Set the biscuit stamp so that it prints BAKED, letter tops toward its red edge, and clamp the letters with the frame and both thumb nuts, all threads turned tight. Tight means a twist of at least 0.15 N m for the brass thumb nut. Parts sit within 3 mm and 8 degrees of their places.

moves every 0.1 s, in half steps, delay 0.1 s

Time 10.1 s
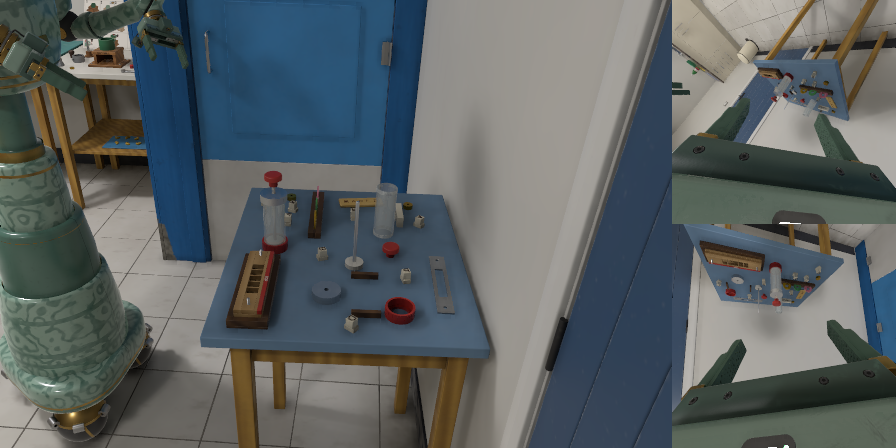C531 R380587505576561524455522587110e271580494 L386604632540556427573529562088e295593683

R508474501416446479500 L507476489547550429500e513498508
R508474499416446481500 L506476487547552431500e515496512
R508474499415444483500 L506474485545554433500e520494515
R508474499413444485500 L506470483544556435500e526494517
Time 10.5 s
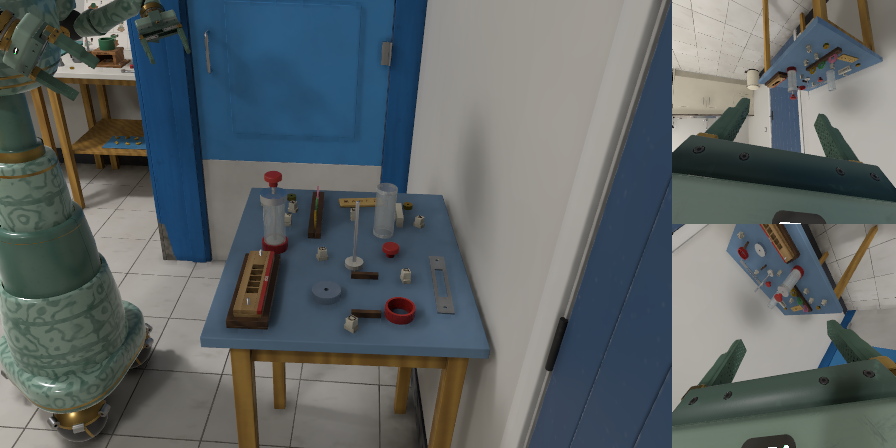C531 R382581505576562516436569536110e273575488 L388599629543558431590470531088e298592685

R510476501415444487500 L509460477535544448500
R510474501415442489500 L512448469520528466500
R508474499414440491500 L512454471508512485500
R508476499416442492500e518452466 L506478487502504496500
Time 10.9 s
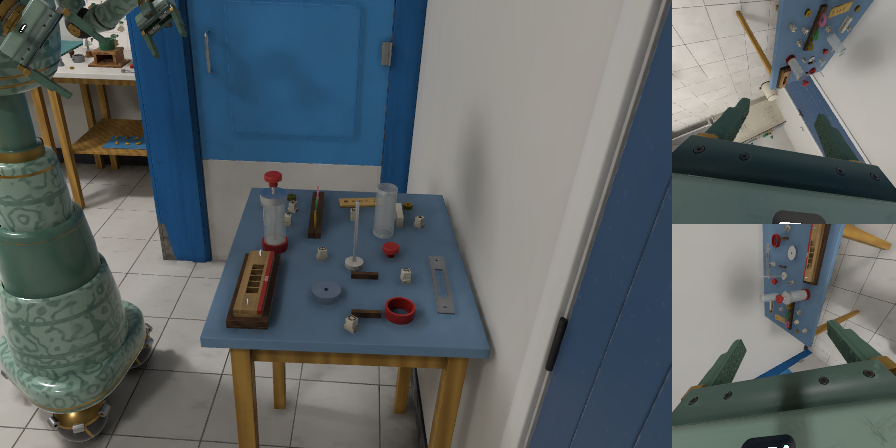C531 R384576505576564508446570454110e278562477 L390590623544559432579438497088e308591687

R508474501418440492500e520456472
R508472503420438494500e519456474 L498498502
R510468503420438494500e521452476
R514462504422436494500e525454481
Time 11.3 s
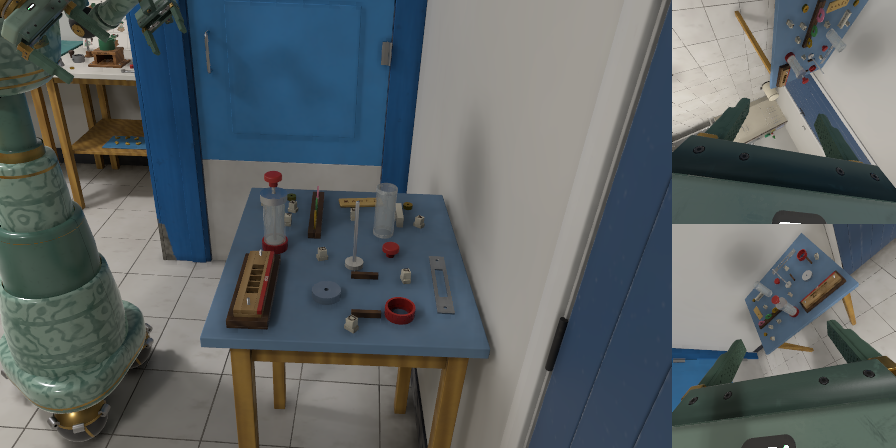C531 R386570505577564504480529406110e282553471 L390589623543559432578438497088e308591688

R520448504440450497500e534464486
R524432505464470498500e547476496
R519442506486488498500 L500500500
R510468503
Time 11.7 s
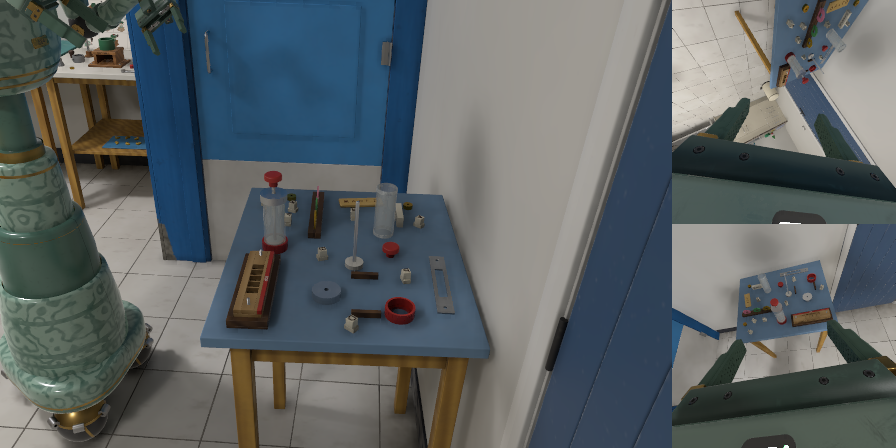C531 R391559506577564504505500400110e289548470 L390589623543559432579438497088e308591687

hold
hold
hold
R500500502
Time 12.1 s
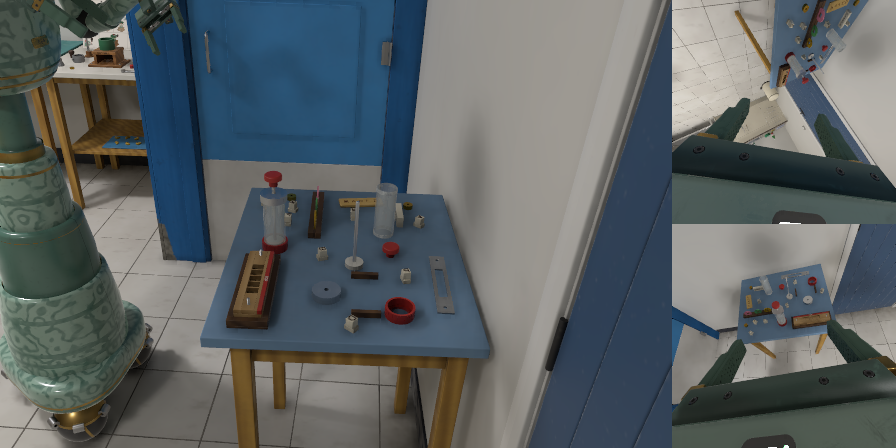C531 R391558506577564504505500400110e290547470 L390589622543559432579438497088e308591687

hold
B502499500
B505497499
B508495498
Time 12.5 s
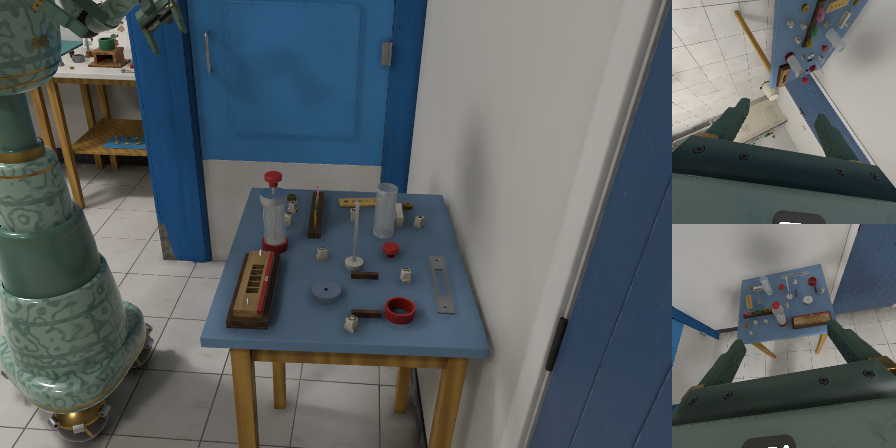C531 R391557506577564504505500400110e291547469 L391589622543558431579438497088e309591687

B511493497
B514491496
B517489496
B520488495
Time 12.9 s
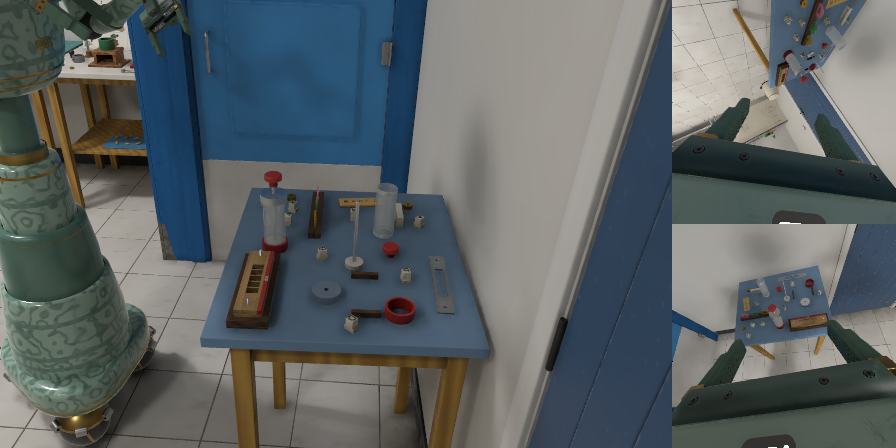C531 R395558500577564503504500400110e294547464 L396589616543559431579438496088e315591682

B522486495
B525484494
B527483493
B529482492
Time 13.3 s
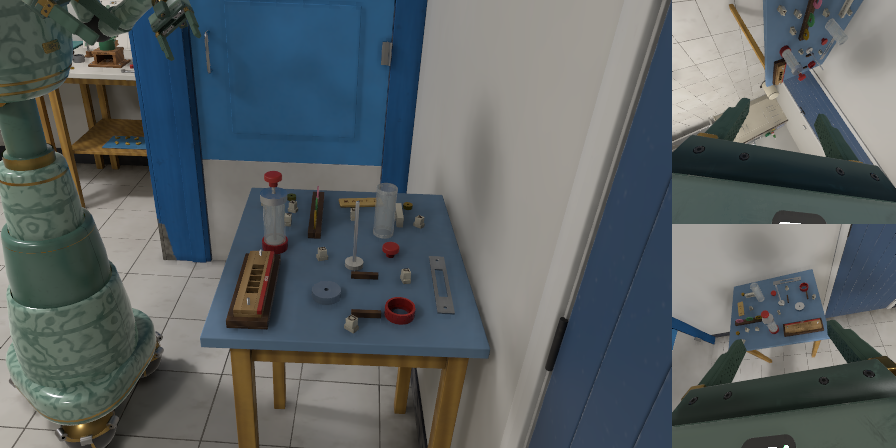C531 R401558492577564502503500400110e299547459 L404589608542559430578438495088e322591676

B531481493
B533479493
B534478492
B534478491
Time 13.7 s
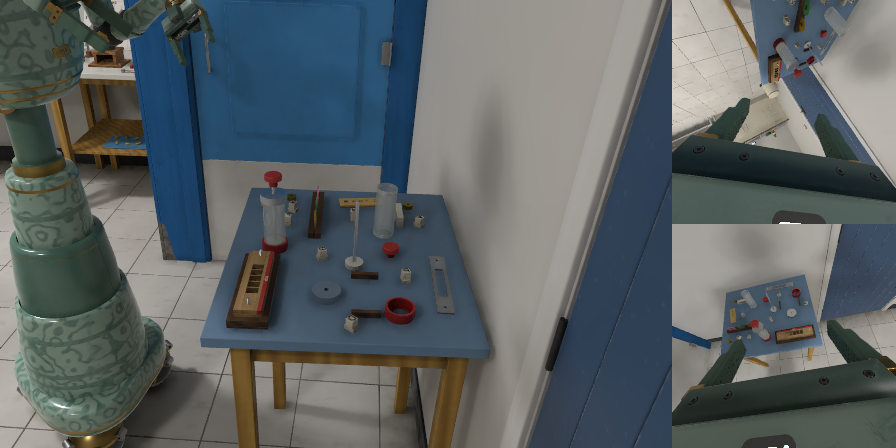C531 R411558479577564500500500400110e307547449 L415589595540559430578438493088e335591665

B534478491
B535478491
B536478491
B535478492
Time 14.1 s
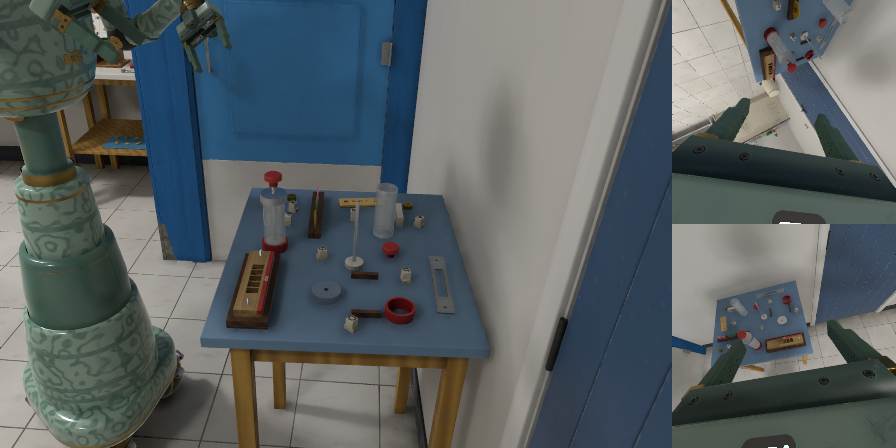C531 R420558464577564498498500400110e316547437 L428589580538559429578438491088e349591653

B534478492
B533479492
B533480492
B531481492
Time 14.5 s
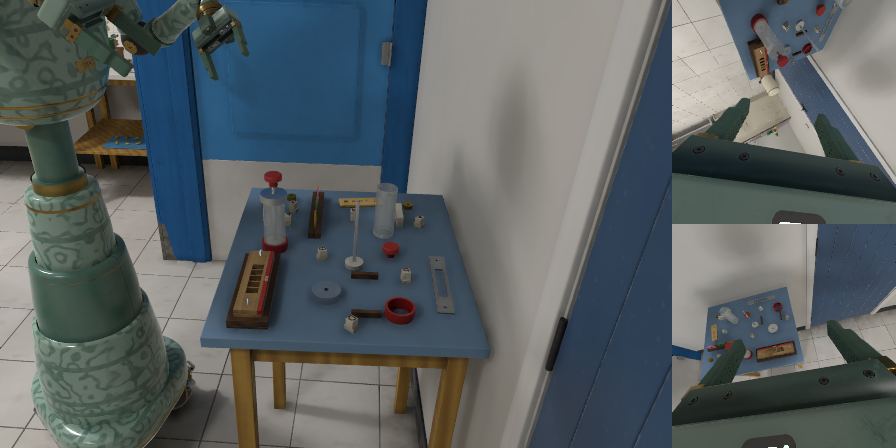C531 R430558450577564497495500400110e325547425 L440589566536559428578438489088e363591640

B529482493
B527483493
B525484494
B523485494
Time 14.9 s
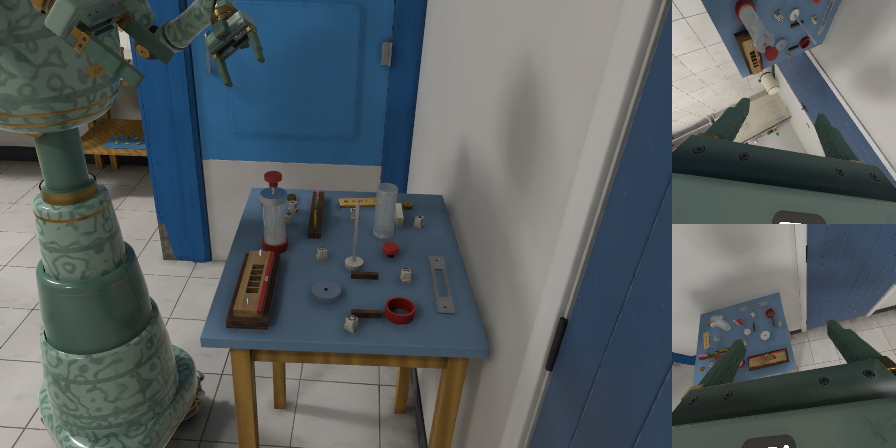C531 R437558437577564495493500400110e332547414 L450589553535559427578438488088e375591629

B520487495
B517489496
B514491497
B511493497
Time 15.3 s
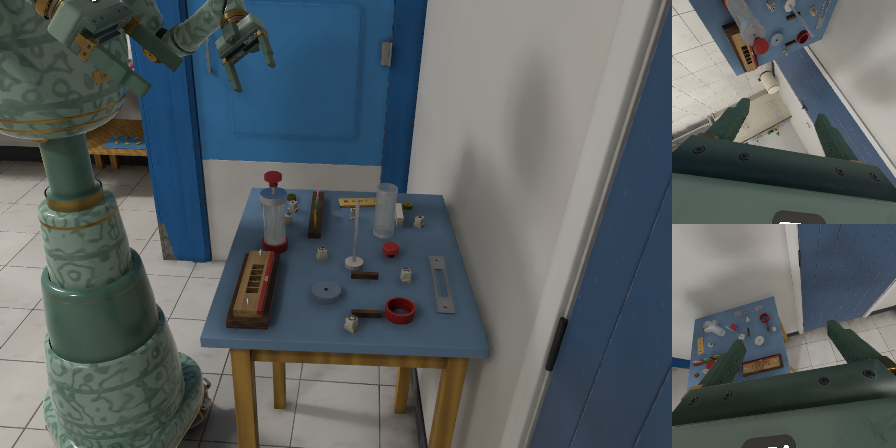C531 R442558429577564494492500400110e337547407 L456589544534559427578438487088e383591620

B508496498
B505497499
hold
hold
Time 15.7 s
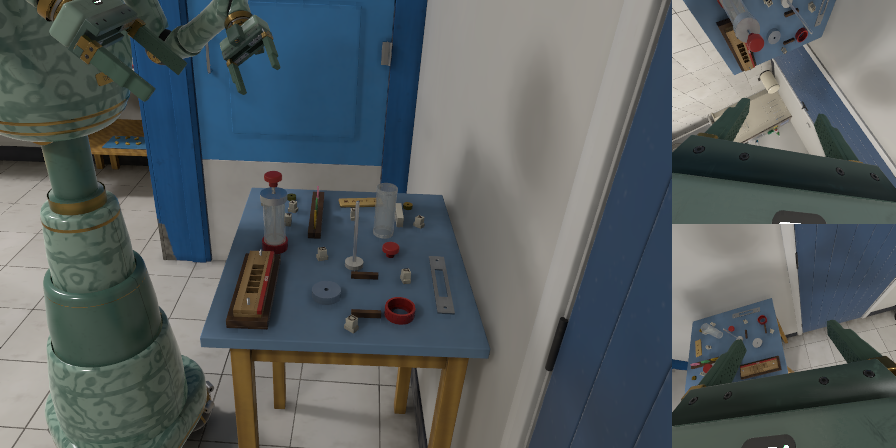C531 R444558426577564494492500400110e339547403 L459589541534559426577438486088e386591617

hold
hold
R500506500e499496496 L500506500e507496521
R500516500e495494491 L500516500e517496542
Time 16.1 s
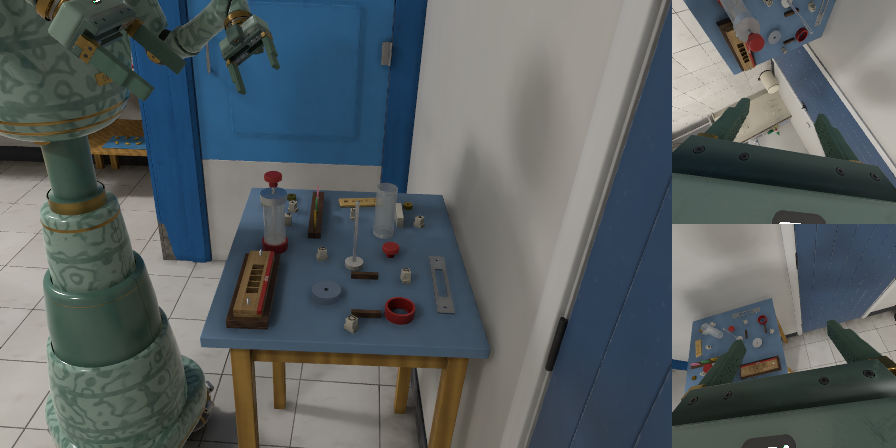C531 R443558426577564494492500400110e338547403 L458589541534559426577438486088e387591618

R500526500e495502489 L500526500e522502549
R500534502e497514492 L500534502e522510547
R500542502e497522494 L500542502e521516543
R500550500e497528494 L500550500e517518538
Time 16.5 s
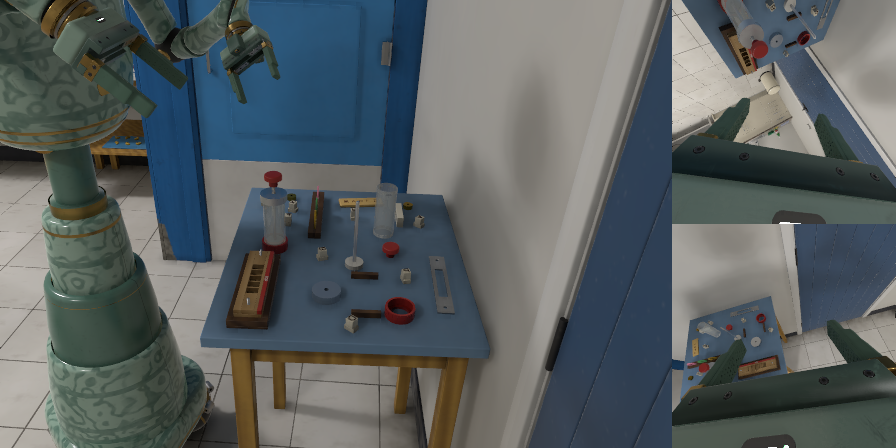C531 R444564426577564493491500400110e338548402 L459595542534559426577438486088e390591626

R500552500e495530495 L500552500e514520532
R500546500e497532496 L500546500e513522526
R498542500e499532496 L498542500e511526522
R500542500e500534496 L498542500e512528520
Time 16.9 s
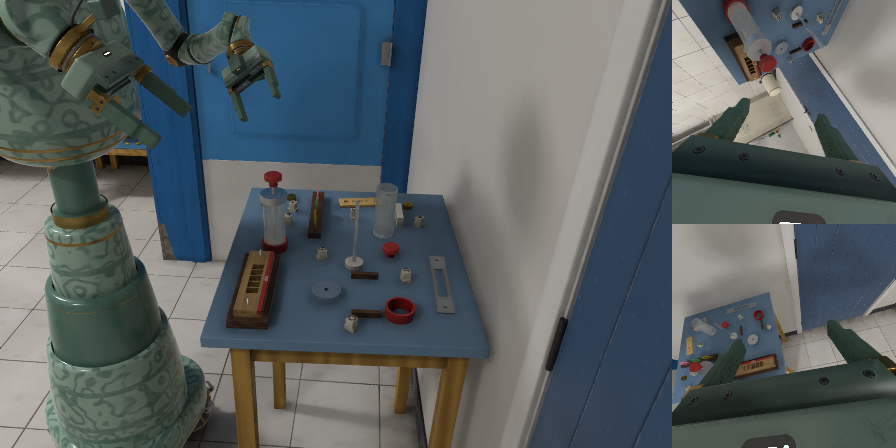C531 R444575426577564493491500400110e337554401 L459606541534559426578438486088e393595632

R500542500e500536496 L500544500e512528518
R500544500e500536498 L500544502e512528518
R500542502e500536496 L500542502e512528516
R500542500e500536496 L498542500e512528516
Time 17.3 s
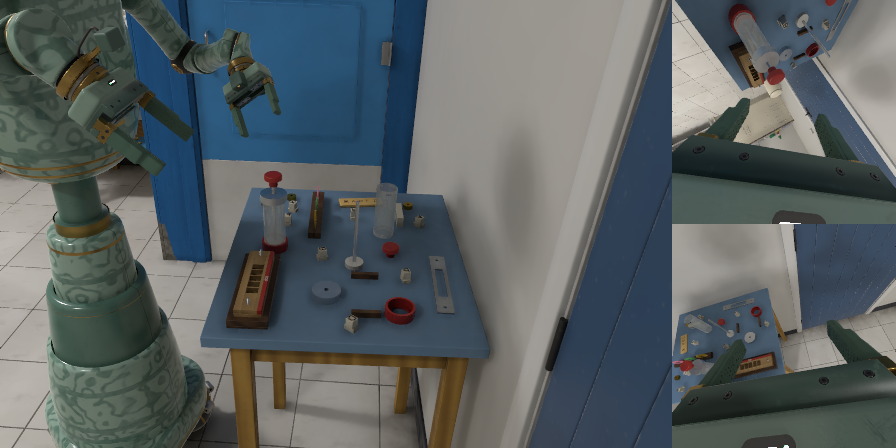C531 R444584426577564494491500400110e337562400 L459615542534559426578438486088e396601636

R500546500e500536496 L500546500e512530514
R500544500e500538496 L500544500e512530514
R498544500e500538496 L500544500e513530512
R498544500e500538496 L498544500e513530512
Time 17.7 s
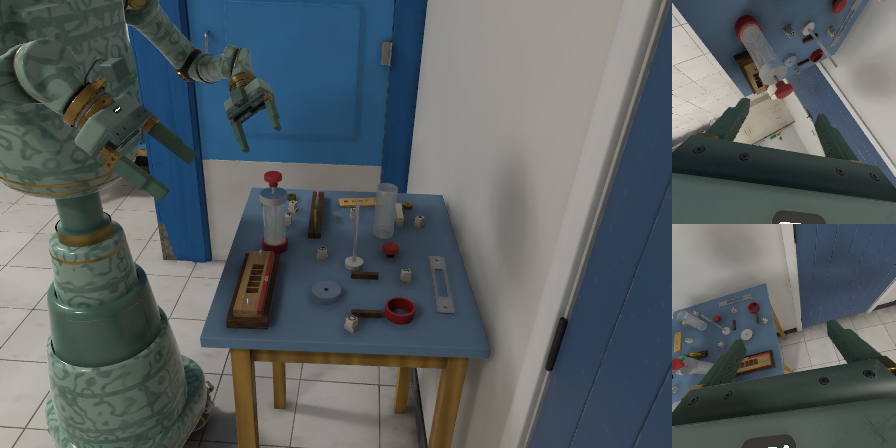C531 R444593426577564494491500400110e337569399 L459624541534559426577438486088e398608639

R500544500e500538496 L500544500e511530511
R500544500e502536496 L500544502e511528511
R500542500e500534496 L500542500e513528512
R500544502e500536496 L498544500e513530512
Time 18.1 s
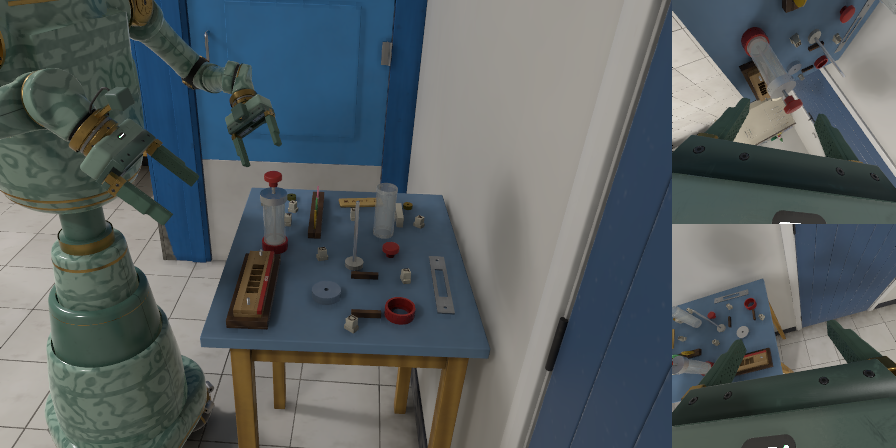C531 R444603426577564493491500400110e337577399 L459634542534559426578438486088e401614641

R500544500e502536496 L498542500e513528512
R498542500e500536496 L500542502e513528512
R498542500e500536496 L500542500e515526512
R500542502e500534496 L500544500e517526512
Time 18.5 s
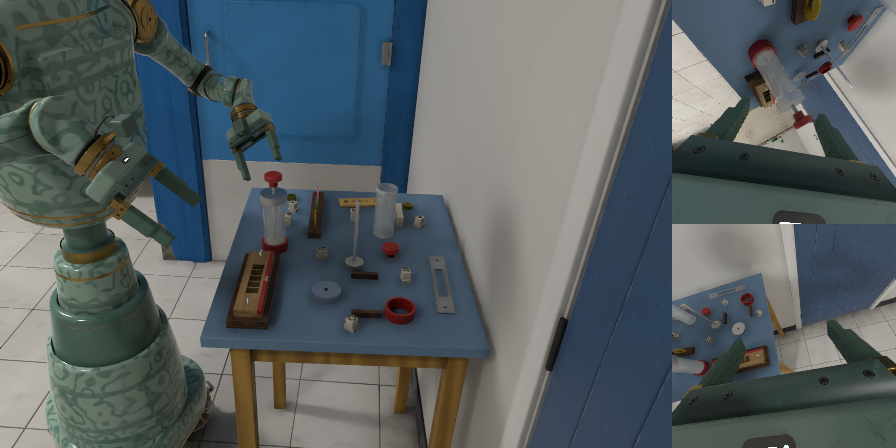C531 R444613426577564493491500400110e337586398 L459644542534559426578438486088e404621644

R500538502e502532496 L500538500e519522512
R500530500e502530496 L498530500e519520512
R498520500e500522496 L498518500e517510510
L500510502e515498510
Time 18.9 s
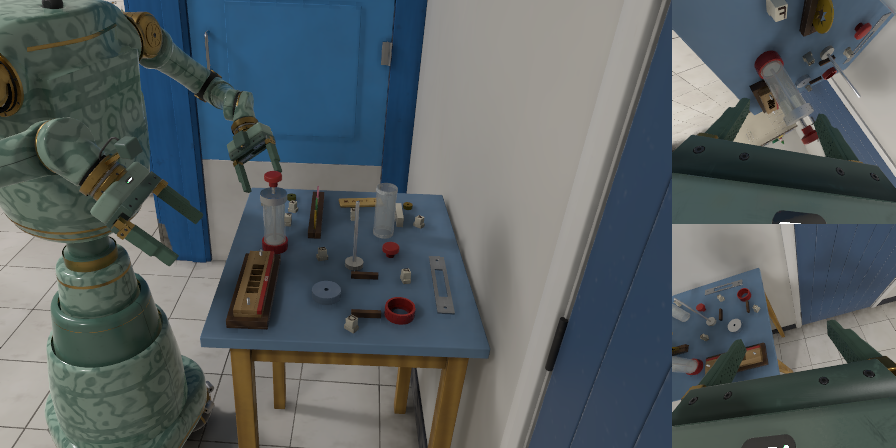C531 R444619426577564494491500400110e337591397 L458650541534559426578438486088e407625646

Le507492507
hold
L498500500
hold
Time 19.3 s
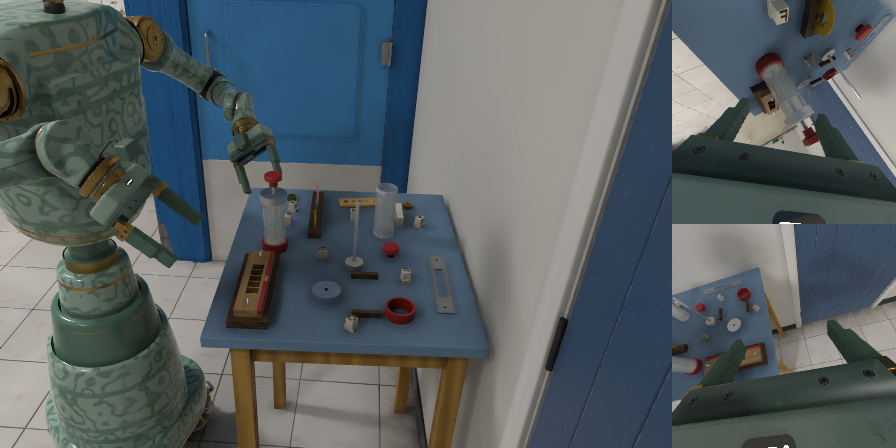C531 R443619426577564493491500400110e337593397 L459651542534559426577438486088e409624647

hold
L500490498505506491500
L503472494515514476500
L503466492525526459500
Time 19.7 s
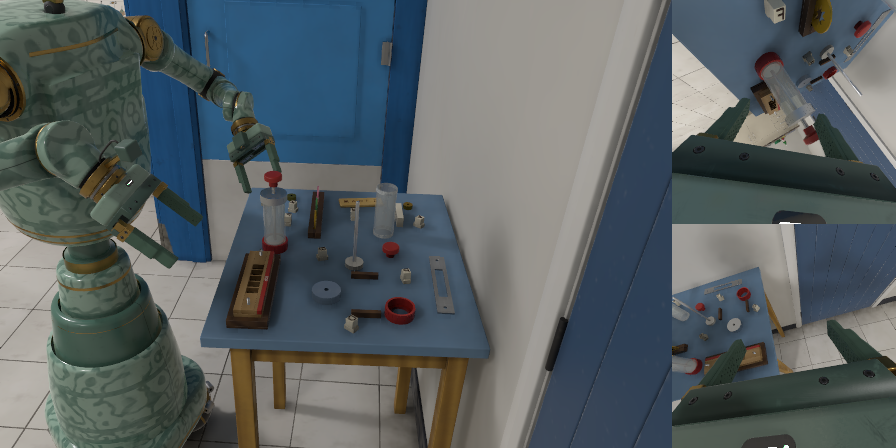C531 R443619426577564494491500400110e337593397 L459649541534559427574435483088e409624647

L503472490535540444500
L503480490540550436500
L505482489543554433500
L505484489543554433500
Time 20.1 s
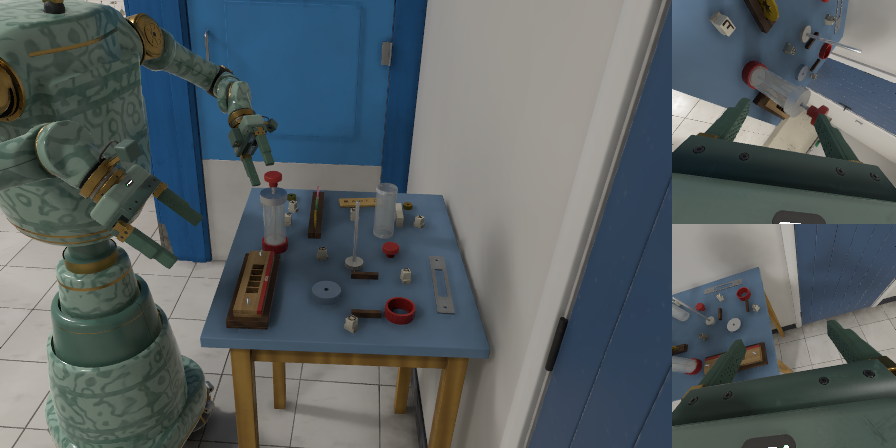C531 R444620426577564493491500400110e337593397 L459644539538562431533421448088e416621645

L504486486542554435500
L502486484542554437500
L502486484544554439500
L504488482546554437500
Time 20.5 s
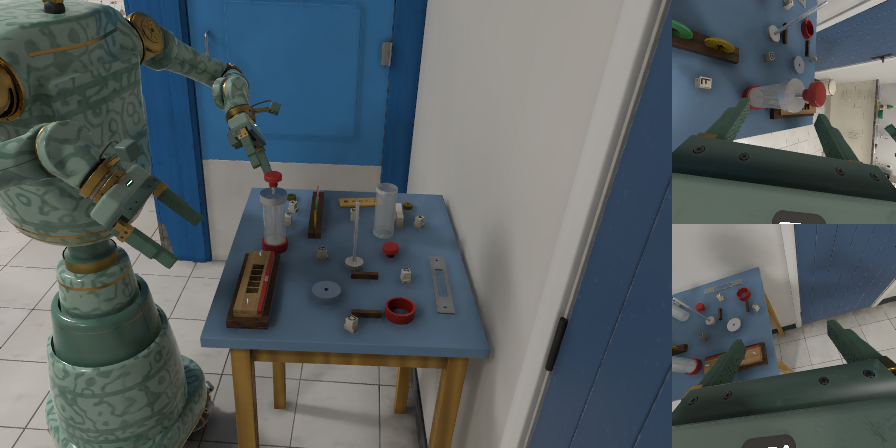C531 R444620426577564493491500400110e337593397 L460641536542563435473440425088e422619643

L506490483546556437500
L504496480541554443500
L505506478538550450500
L502514480527538463500e510510481
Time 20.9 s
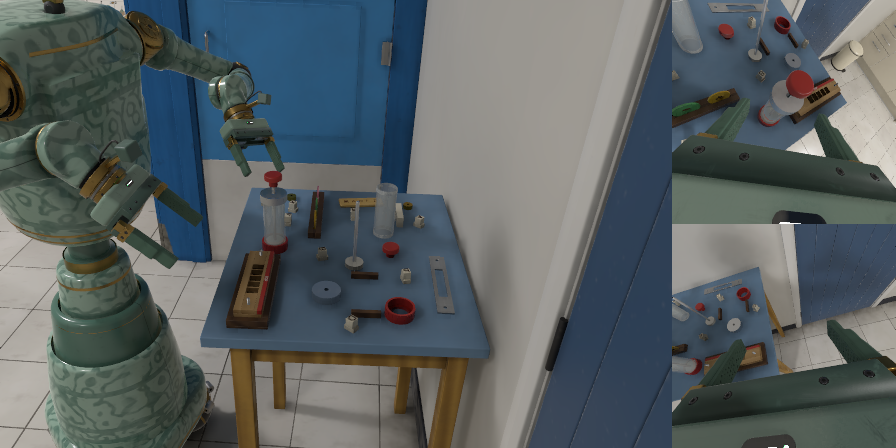C531 R444620426577564493491500400110e337593397 L461640532545564438428485433088e429617638

L501518490512518483500
L498514498502504496500
hold
hold
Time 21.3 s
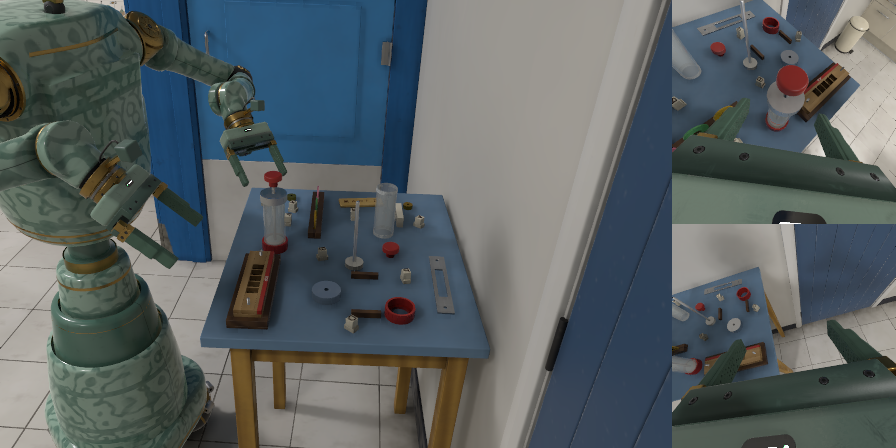C531 R444620426577564494491500400110e337593397 L462643530545564438419500441088e430618636

L500500500
hold
L505506491
L515514476
L523524465
L527532459
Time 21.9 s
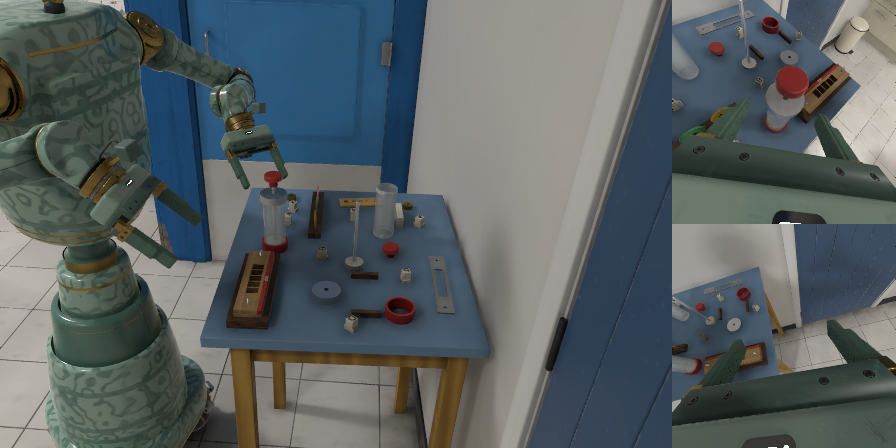C531 R443620426577564493491500400110e337593397 L464645527545564438419500441088e431621631

L523532465
L517524476
L510514487
L505508493
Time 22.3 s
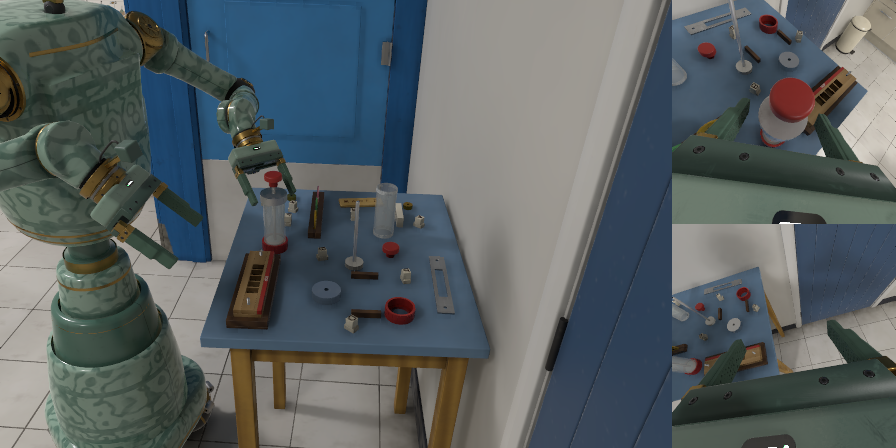C531 R444620426577564493491500400110e337593397 L468650521545564438419500441088e433625626

hold
hold
hold
L500500500500500500493
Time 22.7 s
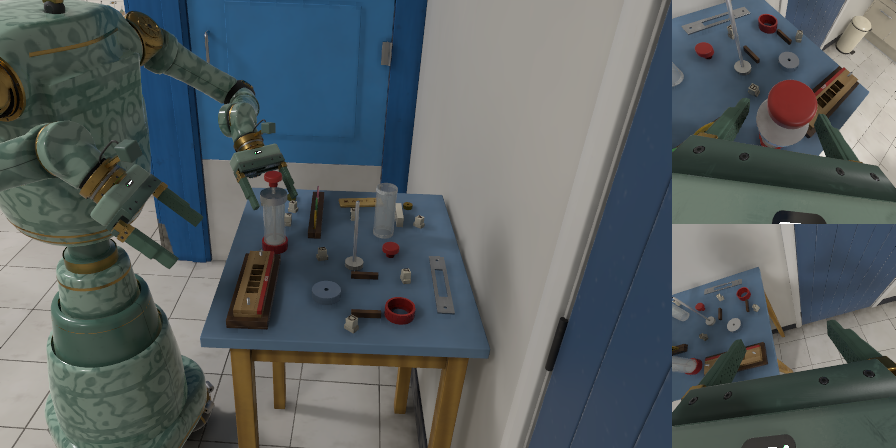C531 R444620426577564494491500400110e337593397 L468651520545564438419500441088e433625625

hold
L500498500500500500493
hold
L500498502500500500493
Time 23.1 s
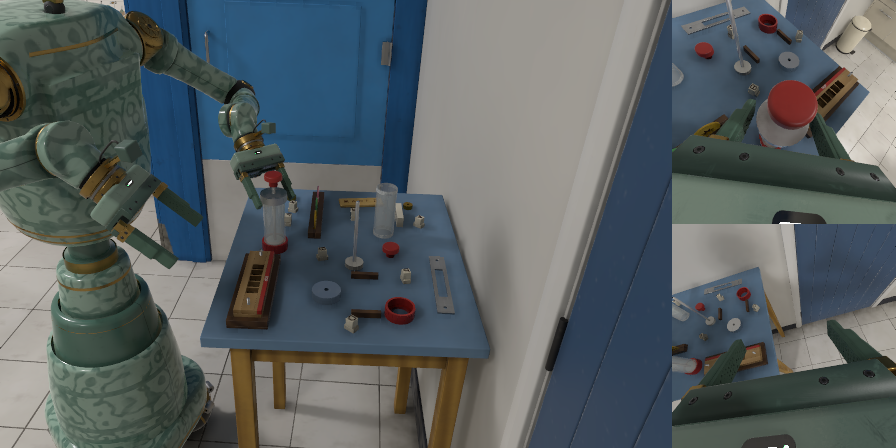C531 R444620426577564494491500400110e337593397 L468651520545564438419500441074e433625625

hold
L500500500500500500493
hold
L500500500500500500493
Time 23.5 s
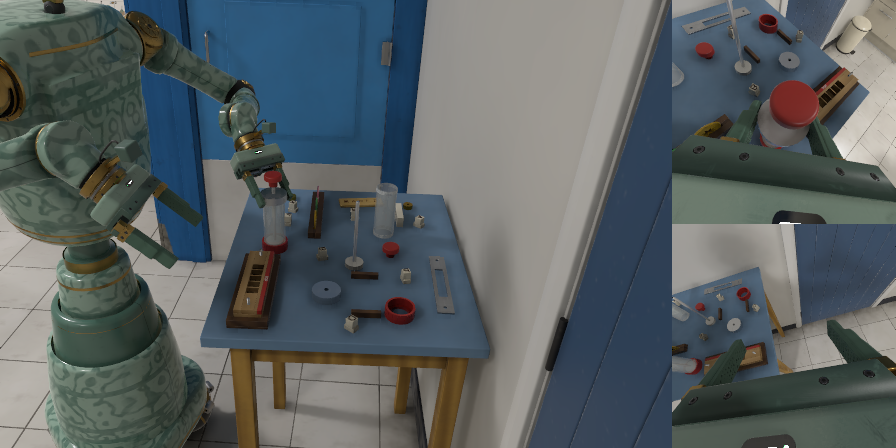C531 R444620426577564494491500400110e337593397 L469651520545564438419500441060e433625625

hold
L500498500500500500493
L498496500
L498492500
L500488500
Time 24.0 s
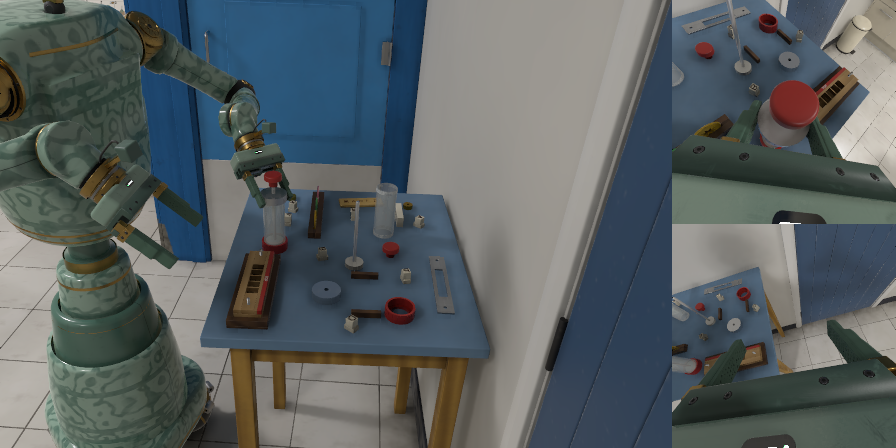C531 R444620426577564494491500400110e337593397 L468651520545565438419500441059e433625625

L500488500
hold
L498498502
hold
